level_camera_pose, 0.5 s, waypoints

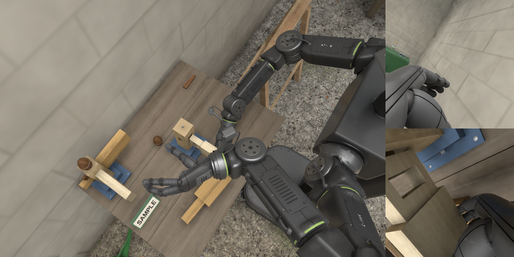R 34 1002 280, -30 -2 -95, -6 100 0, 78, tips 4 -9 103, 17 82 104, -1 82 110, -16 80 103, -25 96 80. L -106 568 138, -92 14 38, 40 25 88, 81, tips 13 10 103, 18 -89 104, 3 -90 105, -11 -90 102, -24 -88 86. Base. Camera 1147, -5 93 36, 100 6 0
R509750320470498405494600500078t500500500i500500500m500500500r500500500l500500500 L473642284408514538540525588081t500500500i500500500m500500500r500500500l500500500 B500500500

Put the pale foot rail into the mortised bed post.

R506750322470498405494600500063t500532503i501487501m501492500r500486500l502500500 L474642284408514537540525588081
